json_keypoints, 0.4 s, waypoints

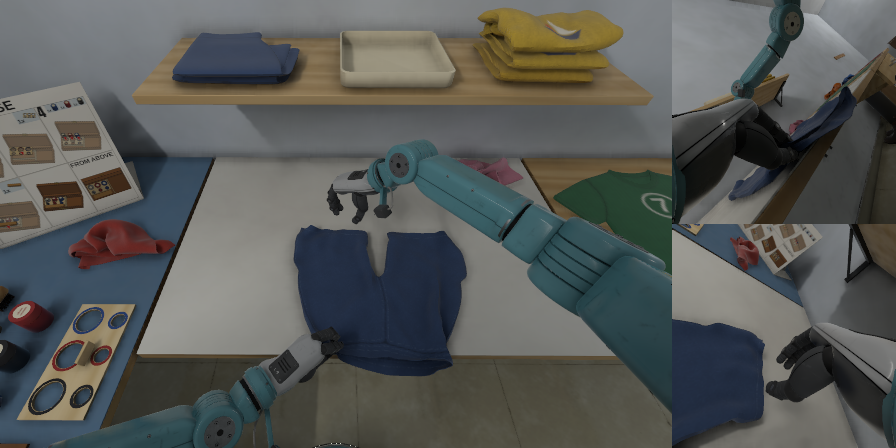R 599 -24 88, 3 5 -100, 57 82 6, 32, tips 15 23 125, 21 70 126, 4 71 126. L 330 1 23, 48 -56 -67, -43 51 -74, 0, tips 15 -36 125, 21 -50 125, 5 -48 126. Base. Head 0 50. Camera 130 0 606, 65 0 -76, 0 -100 0
{"right": {"points": [595.9, -29.9, 208.2, 584.4, -45.6, 86.9, 614.3, -2.7, 89.9], "thumb": [15.2, 22.9, 124.7], "index": [21.1, 69.9, 125.6], "middle": [4.1, 70.7, 125.6]}, "left": {"points": [272.2, 69.0, 103.1, 325.4, 6.4, 15.1, 334.1, -3.9, 29.9], "thumb": [15.4, -35.8, 124.8], "index": [20.6, -50.0, 125.5], "middle": [5.2, -47.9, 125.9]}, "base": [0.0, 0.0, 0.000], "head": [-0.001, 0.867]}

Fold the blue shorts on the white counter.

{"right": {"points": [580.8, 24.6, 203.0, 570.3, 10.0, 81.5, 600.2, 52.8, 85.0], "thumb": [14.6, 22.4, 124.6], "middle": [3.9, 71.0, 125.8]}, "left": {"thumb": [18.2, -61.4, 114.0], "index": [19.1, -31.8, 117.5], "middle": [4.8, -39.5, 121.1]}, "head": [-0.001, 0.864]}
